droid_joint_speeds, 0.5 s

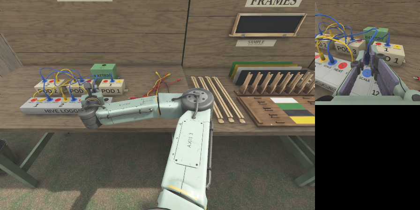R joints 25 97 -98 118 9 -70 -82, 815 316 114, 93 34 -17, 34 -94 0, 11. Torso joints 614. Base. Head 0 40. Camera 241 0 503, 77 0 -64, 0 -100 0

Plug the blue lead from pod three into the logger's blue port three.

[-0.02, -0.05, -0.07, -0.01, -0.07, -0.01, 0.01, 1.00, 0.000, 0.000, 0.000, 0.000, 0.00, 0.00]
